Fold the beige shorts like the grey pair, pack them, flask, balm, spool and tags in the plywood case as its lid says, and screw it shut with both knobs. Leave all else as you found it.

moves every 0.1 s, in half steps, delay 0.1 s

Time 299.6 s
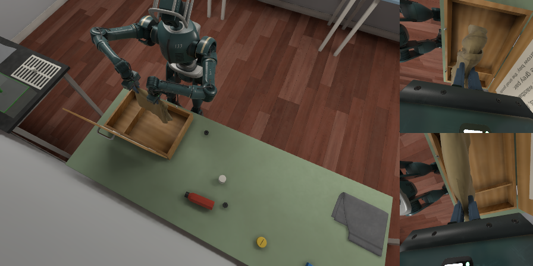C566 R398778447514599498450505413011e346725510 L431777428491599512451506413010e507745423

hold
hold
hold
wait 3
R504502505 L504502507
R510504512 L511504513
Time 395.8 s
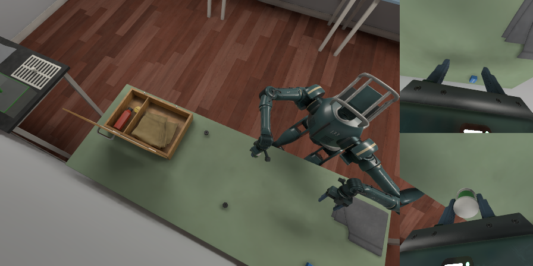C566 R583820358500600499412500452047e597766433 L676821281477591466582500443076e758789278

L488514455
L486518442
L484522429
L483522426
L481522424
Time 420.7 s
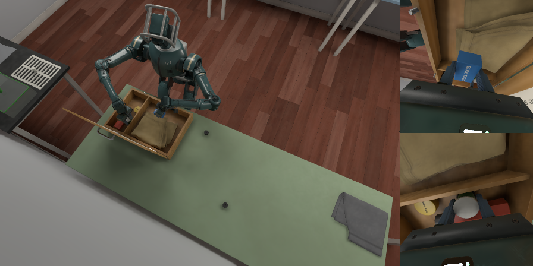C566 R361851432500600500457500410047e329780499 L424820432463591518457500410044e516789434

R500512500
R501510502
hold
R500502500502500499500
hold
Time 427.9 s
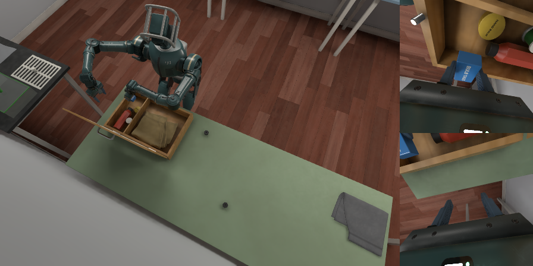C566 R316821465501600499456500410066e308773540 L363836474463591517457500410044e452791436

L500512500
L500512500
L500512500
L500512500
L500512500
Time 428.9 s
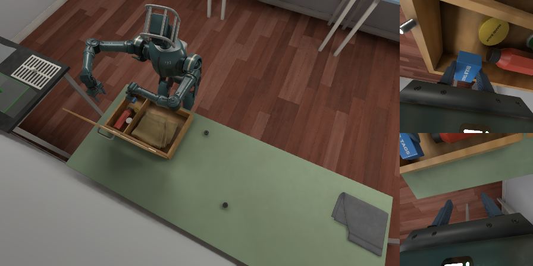C566 R316821465501600499456500410066e308773540 L363842474463591517457500410044e452794436

L500512500
L500512500
L501512502
L501510502
L500510500
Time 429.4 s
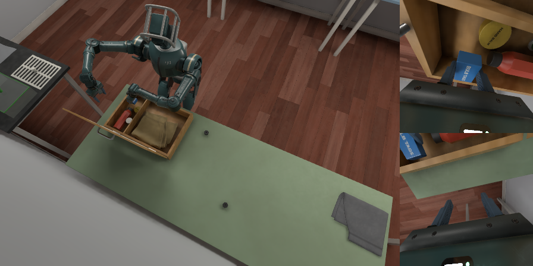C566 R316821465501600499456500410066e308773540 L363846475463591517457500410044e452796436

L500510500
L500510500
L500512500
L500512500
L500512500
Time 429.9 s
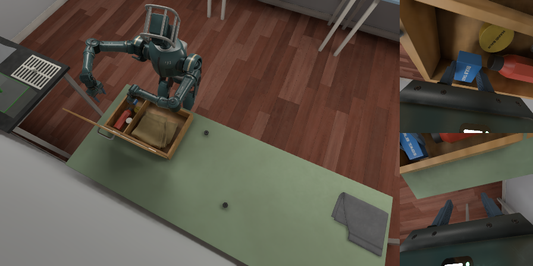C566 R316821465501600499456500410066e308773540 L363849475463591517457500410044e452798436

L500512500
L500510500
L500510500
L500510500
L500510500502502499500
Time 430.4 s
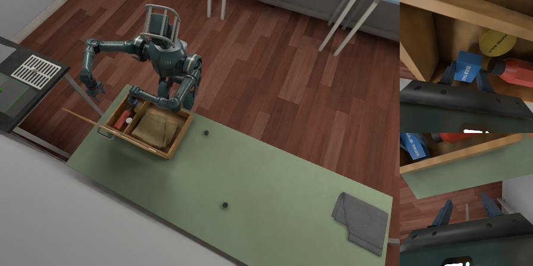C566 R316821465501600499456500410066e308773540 L363852475463591517457500410044e452799436

L501512502
L501512502
L500508500
hold
hold
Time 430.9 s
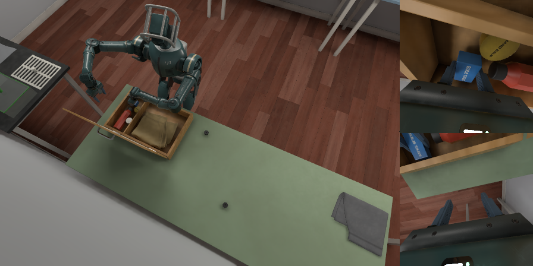C566 R316821465501600499456500410066e308773540 L363854475464591518456501410044e452801436

hold
L500502500
L500506500
L500508500
L500508500
L500508500498498501500
L500508500
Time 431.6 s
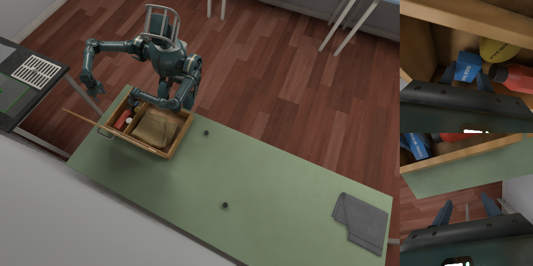C566 R316821465501600499456500410066e308773540 L363856475464591518456500410044e452802436

L500508500
L500508500
L500508500
L498508501
L498508501
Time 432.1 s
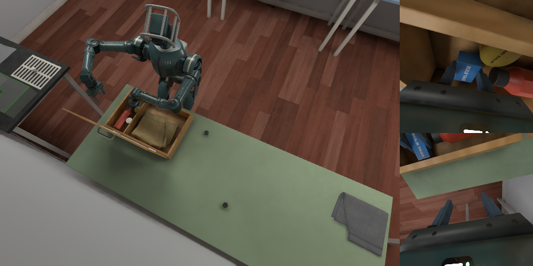C566 R316821465501600499456500410066e308773540 L363858475463591517457500410044e452803437

L500500500
hold
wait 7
L499500498500500500509
hold
hold
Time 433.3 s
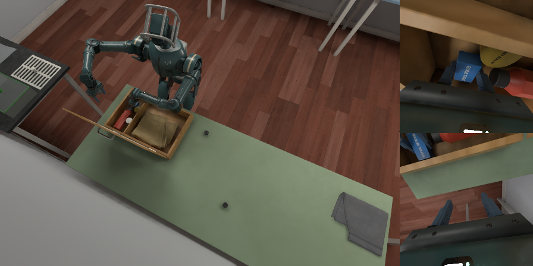C566 R316821465501600499456500410066e308773540 L363858475463591517457500410053e452803437

hold
L504490499
L506478498
L510464497
L515454495
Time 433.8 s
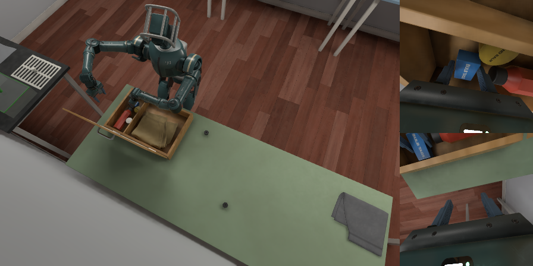C566 R316821465501600499456500410066e308773540 L364855474463591517457500410053e453801436

L518448490
L521448487502500499500
L524450484
L530452482
L531452480
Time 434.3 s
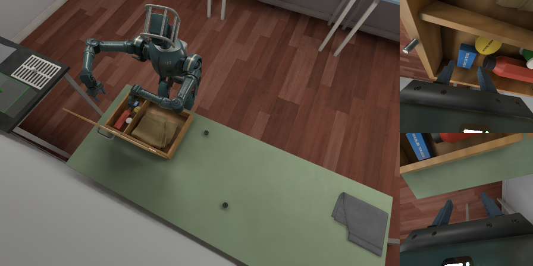C566 R316821465501600499456500410066e308773540 L369841471463591518457500410053e460794432

L532454475e534470487
L534458475
L534464475499502498503
L527474479
L519484486500500500500
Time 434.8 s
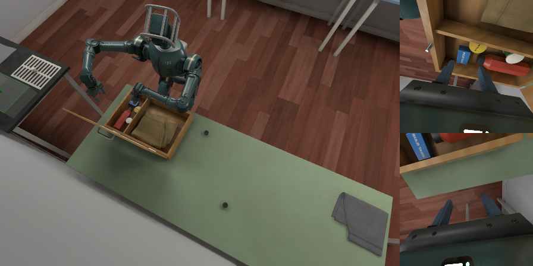C566 R316821465501600499456500410066e308773540 L378830464464591518456500410056e469789430

L510492493
hold
L499500498
hold
hold
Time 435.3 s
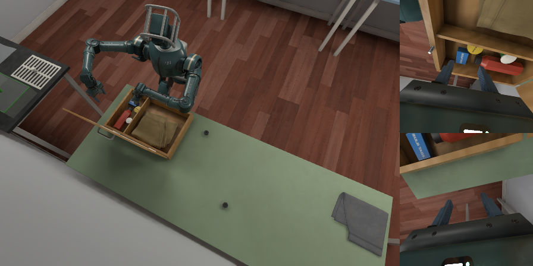C566 R316821465501600499456500410066e308773540 L380828463464591518457500410056e471789429

R500494500e500492500 L500494500e500492500
R500482500e500482500 L500482500e500482500
R500470500e500470500 L501470502e500470500
R500460500e500462500 L501462502e500462500
R500452500e500456500 L500452500e498454501
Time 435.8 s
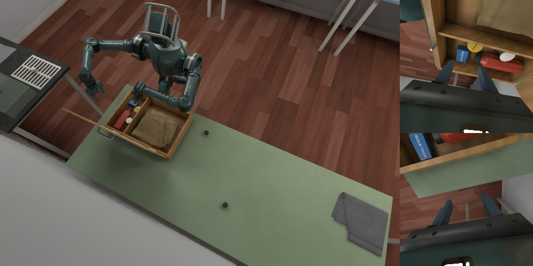C566 R316816465501600499456500410066e308767540 L380823463464591518457500410056e471782429

R500448500e500454500 L500446500e498452501
R500450500e500454500 L500450500e498452501
R500456500e500456500 L500456500e500456500
R500460500e500458500 L500460500e500458500
R500460500e500458500 L500460500e500460500
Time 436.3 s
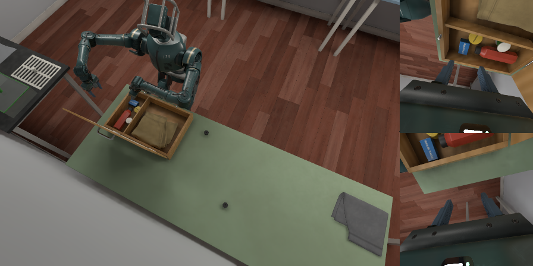C566 R316803465501600499456500410066e308754540 L380809463464591518457500410056e471770429

R500458500e500458500 L500460500e500458500
R500456500e500458500 L500456500e500456500
R500458500e500458500 L500458500e500458500
R500458500e500458500 L500458500e500458500
R500458500e500458500 L500460500e500458500
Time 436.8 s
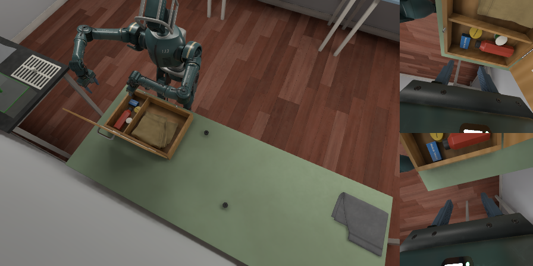C566 R316791465501600499456500410066e308742540 L380798463464591518457500410056e471758429

R500460500e500458500 L500458500e500458500
R500460500e500458500 L500460500e500460500
R500462500e500460500 L500464500e500462500
R500470500e498464501 L500472500e500466500
R500484500e499474503 L500482500e503476501
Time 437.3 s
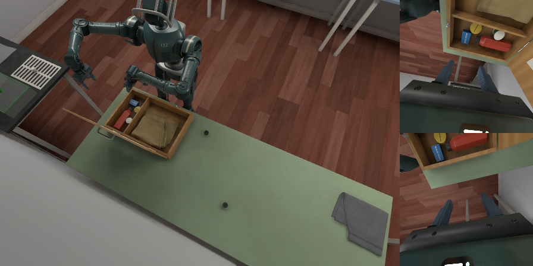C566 R316780465501600499456500410066e308731540 L380787463464591518457500410056e471747429

hold
hold
hold
R500496500
hold
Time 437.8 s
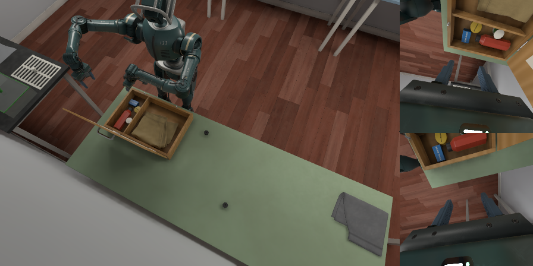C566 R316779465501600499456500410066e308730540 L380786463464591518457500410056e471746429

L501496496
L506486486496500499500
L512472471491498499500
L518458457487498498500
L522450443483498499500
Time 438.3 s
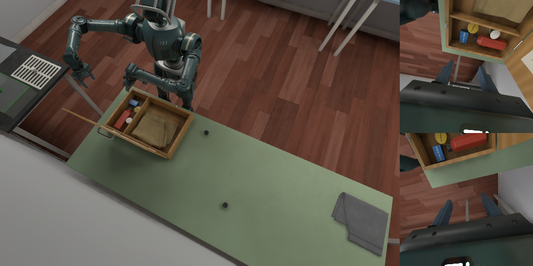C566 R316779465501600499456500410066e308730540 L382782458464592514457497410056e473742429

L525444433479498500500
L526442429479498498500
L525444425479498498500
L522448424479498498500
L522452422479498498500
